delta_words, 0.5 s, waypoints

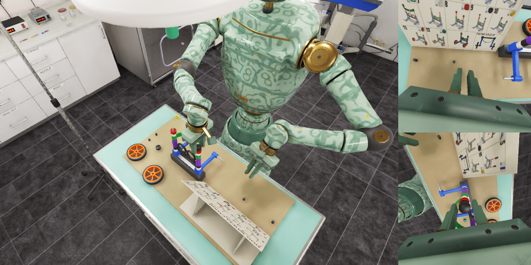R -20 720 500, -1 100 -1, -70 -2 -72, 34. L 183 829 445, -42 85 -32, -60 0 80, 14. Base. Camera 958, -2 78 62, 100 2 0

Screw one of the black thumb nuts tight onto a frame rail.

R right 0 ccw 1 close 34 L right 0
